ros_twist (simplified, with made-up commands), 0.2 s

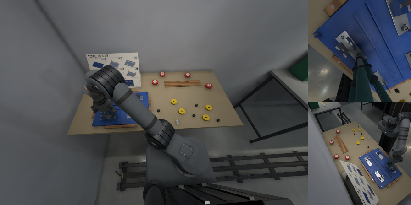R 383 451 41, 0 -1 -100, 99 11 0, 17. Base. Camera 11 164 733, 56 -4 -83, -6 -100 0

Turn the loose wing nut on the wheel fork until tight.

twist: {linear: {x: -0.002, y: 0.002, z: 0.000}, angular: {x: 0.05, y: -0.01, z: -2.09}}
gripper: {position: 0.001}
cmd_vel: {linear: {x: 0.000, y: 0.000}, angular: {z: 0.00}}
